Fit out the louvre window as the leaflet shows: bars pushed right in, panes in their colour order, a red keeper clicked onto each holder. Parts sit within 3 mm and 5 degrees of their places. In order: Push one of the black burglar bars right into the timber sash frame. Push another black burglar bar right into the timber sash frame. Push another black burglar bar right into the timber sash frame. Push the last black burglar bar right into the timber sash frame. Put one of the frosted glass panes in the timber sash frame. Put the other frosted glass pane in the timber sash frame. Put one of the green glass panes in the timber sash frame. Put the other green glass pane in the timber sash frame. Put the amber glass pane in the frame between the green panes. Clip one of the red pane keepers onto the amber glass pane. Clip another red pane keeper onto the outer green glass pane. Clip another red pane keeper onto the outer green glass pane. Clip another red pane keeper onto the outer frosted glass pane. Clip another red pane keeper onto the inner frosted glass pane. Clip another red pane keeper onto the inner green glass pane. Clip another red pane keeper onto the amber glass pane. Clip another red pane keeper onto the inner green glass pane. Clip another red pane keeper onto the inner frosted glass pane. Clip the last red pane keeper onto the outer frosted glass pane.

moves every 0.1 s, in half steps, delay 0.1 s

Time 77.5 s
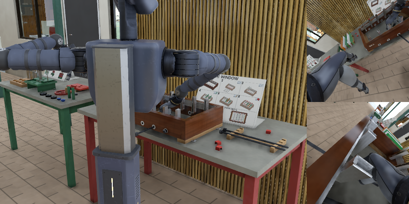C516 R514660687500600500427500569005t515538624i523557625m506557625r490540563l479539557e577567624 L394588670500600500444500417096t515512623i521394624m504394625r487393622l472396602e338552584

R550502549m500491496r500500497l500500498
R549500551r500500497l500500498
R547500550
R541500545r500501497l500501498
R534502536
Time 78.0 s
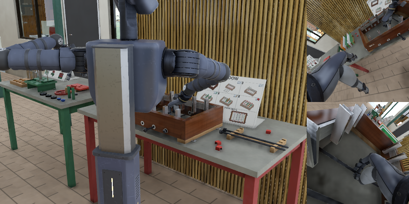C516 R527660700500600500427500569005t515537624i523557625m507557625r491540559l479540553e576577621 L394588670500600500444500417096t515512623i521394624m504394625r487393622l472396602e338552584

R525502527
R518500519r499501499l500501499
R517500516
R515500516
R515502516r500501499l500501499
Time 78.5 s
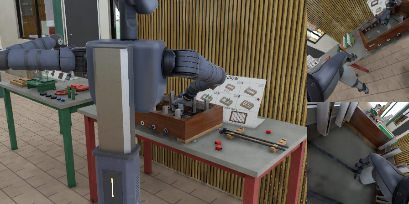C516 R534660708500600500427500569005t515537624i523557625m507557625r490542557l479541552e572581623 L394588670500600500444500417096t515512623i521394624m504394625r487393622l472396602e338552584

R515502516
R510502511
hold
hold
hold
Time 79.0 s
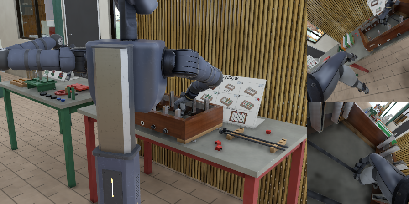C516 R536660710500600500427500569005t516537624i524557625m507557625r490542556l478542551e569582624 L394588670500600500444500417096t515512623i521394624m504394625r487393622l472396602e338552584

Rt501516494i499492497m499492496
Rt500507498i499497499m500497499
Rt500499500i500501500m500501500
Rt500498500i500502500m500502500
R504500502t500497500i500503500m500503500
Rt500497500i500504500m500504500
Rt500496500i500505500m500505500r500500503l500498503
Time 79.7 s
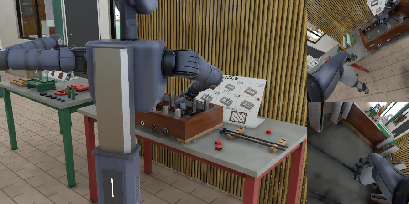C516 R537659711500600500428500569011t516534624i524560625m507560625r490542556l478542551e569582624 L394588670500600500444500417096t515512623i521394624m504394625r487393622l472396602e338552584

Rr500499504
Rt499497500r500498507l501498506
Rl500500504
R500500500t499500500r500499506l501499505
R500474500i500499500r500500502l500500502e518470499
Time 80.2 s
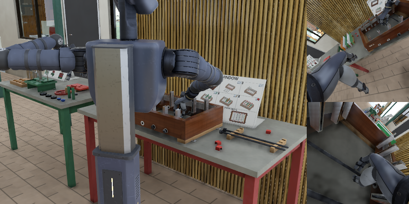C516 R537660711500600500427500569019t515530624i524564625m507564625r490540563l478540557e569582624 L394588670500600500444500417096t515512623i521394624m504394625r487393622l472396602e338552584

R500438500t500501500r500500502l500500502e533446495
R503410499500502500500l500500501e541432492
R505398494500504500500e543428487
R518396484500508500500e551422475
R530402472499516502500e558420465 Le501502503
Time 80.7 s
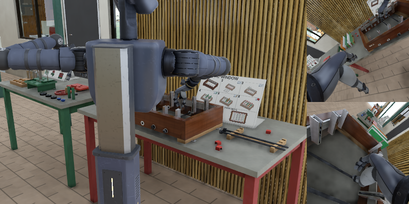C516 R538639710501600501429500571018t515530624i524563625m507564625r490540566l478539559e577569623 L394588670500600500444500417096t515512623i521394624m504394625r487393622l472396602e338551584

R548424458499526502500m500499500e563426450 Le500506500
R563448445499532502500e564434437 Le500504500
R570474440500536500500
R571498436498538499500
R570510438497538501500
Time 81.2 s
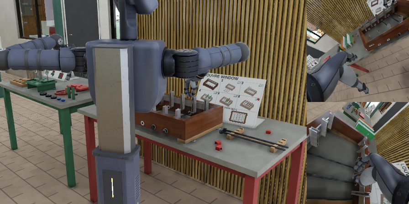C516 R553624697501600501451499587017t515530624i524563625m507563625r490540566l478539559e593551609 L394588670500600500444500417096t515512623i521394624m504394625r487393622l472396602e338552584

R572518439499538502500
R573524437499538502500
R571524436499538502500
R571524436498538499500e531518428
R572524439498540499500e528520425 Le500504500
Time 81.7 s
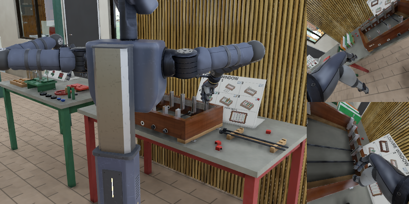C516 R573628680500600501484499599017t515530624i524563625m507563625r490540566l478539559e604547590 L394588670500600500444500417096t515512623i521394624m504394625r487393622l472396602e338552584

R573524437500540500500e522518429
R571524436500538500500 Le499506502
R571522436498538499500
R570524438498538499500
R572522439500538500500
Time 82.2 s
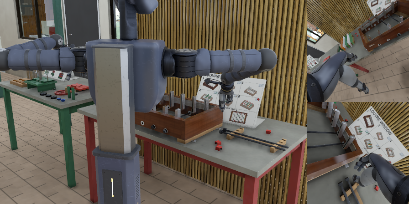C516 R592634662500600500521500598017t515530624i524563625m507563625r490540566l478539559e610553570 L394588670500600500444500417096t515512623i521394624m504394625r487393622l472396602e338552584

R573524437500538500500
R571524436500538500500
R570524438500538500500
R570530438498538499500
R570536440498536499500
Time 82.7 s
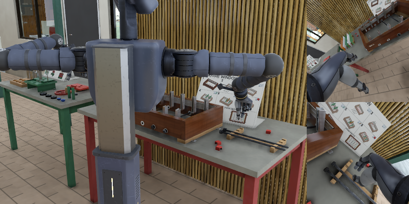C516 R612640645500600500554500584017t515530624i524563625m507563625r490540566l478539559e611556554 L394588670500600500444500417096t515512623i521394624m504394625r487393622l472396602e338552584

R554552454500528500500
R533566471500518500500e503504512
R515552487
R505520498
hold
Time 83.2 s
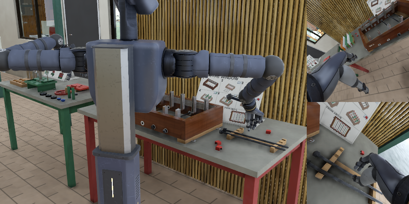C516 R623652637500600500569500573017t515530624i524563625m507563625r490540566l478539559e610558552 L394588670500600500444500417096t515512623i521394624m504394625r487393622l472396602e338553584

hold
hold
R500504500500502500500
hold
hold
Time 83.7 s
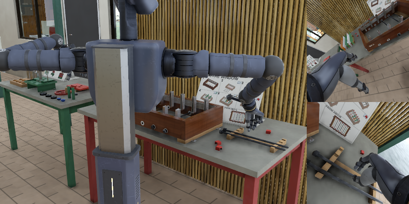C516 R623652636500600500569500572017t515530624i524563625m507563625r490540566l478539559e610558552 L394588670500600500444500417096t515512623i521394624m504394625r487393622l472396602e338553584

hold
R500522500
R501540503
R501542503
R500534500
R500530500
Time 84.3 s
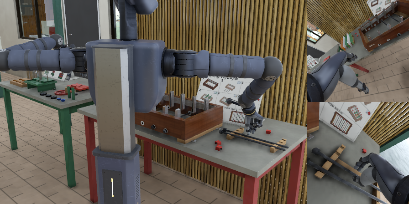C516 R623658637500600500569500572017t515530624i524563625m507563625r490540566l478539559e611560556 L394588670500600500444500417096t515512623i521394624m504394625r487393622l472396602e338553584

R498526499
R500516500
hold
hold
Rt500503500i500497500m500496500
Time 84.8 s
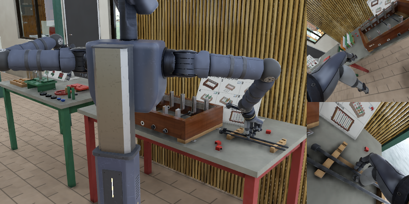C516 R623663637500600500569500572017t515530624i524563625m507563625r490540566l478539559e610562559 L394588670500600500444500417096t515512623i521394624m504394625r487393622l472396602e338553584

Rt500504500i500496500m500495500
Rt500504500i500496500m500495500
Rt500504500i500496500m500495500
Rt500504500i500496500m500495500
Rt500502500i500495500m499500500
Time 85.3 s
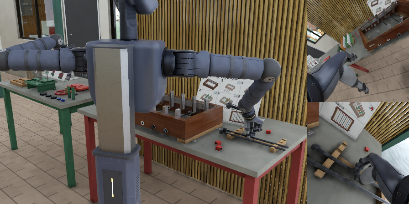C516 R623663637500600500569500572008t515535624i524558625m507557626r490540566l478539559e610562559 L394588670500600500444500417096t515512623i521394624m504394625r487393622l472396602e338553584

Rt500502499i500499500m499498499
Rt501508497i499497498m499495497r500500499l501500499
Rt501513495i498495497m500492496r500500497l501500497
Rt501514495i498494497
Rr500500497l501500497
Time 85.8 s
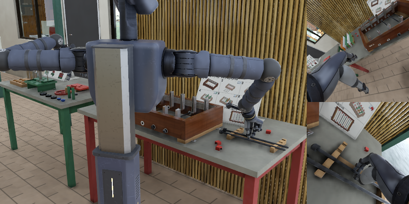C516 R623663637500600500569500572005t515536624i523557625m506557625r490540564l479539558e610562559 L394588670500600500444500417096t515512623i521394624m504394625r487393622l472396602e338553584

Ri499494498r500500497l501500498
Rl500500498
Rr500500497l500500498
hold
Rr500501497l500501498
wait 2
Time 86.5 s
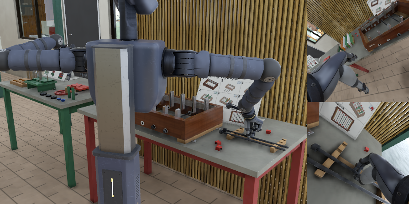C516 R623663637500600500569500572005t515536624i523557625m507557625r490540558l479540553e610562559 L394588670500600500444500417096t515512623i521394624m504394625r487393622l472396602e338553584

R502502501r499501498l500501499
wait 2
Rr500502499l500501499
hold
R500484500
R500448500
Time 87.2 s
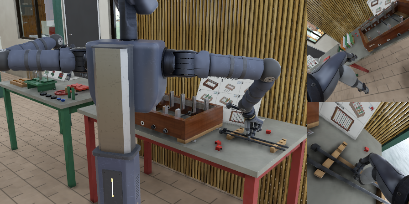C516 R623663637500600500569500572005t515536624i523557625m507556625r490543556l478542551e610562559 L394588670500600500444500417096t515512623i521394624m504394625r487393622l472396602e338553584

R497416501t501508497i499497499m499495498
R491402500498498499500
R481398502498496499500t501505498i500498499r500500501
R465402508500492500500t500496503i501500501m500499502r500497510l501497509
R448412513500486500500i501500502r500497510
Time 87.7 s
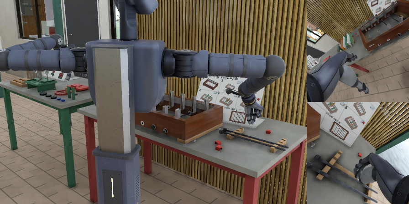C516 R622644637500600500569500573000t515543621i522553624m506552623r490543556l478542551e610557547 L394588670500600500444500417096t515512623i521394624m504394625r487393622l472396602e338553584

R428428518500482500500t500498502i501499501
R413446522499480502500t500503500i500496500
R405466525499478502500i499498499m500498499
R437486517500484500500t501508497i499496498m500495498r500500498l500500498
R478500505t501512496i498494498m500493497r500500497l501500497
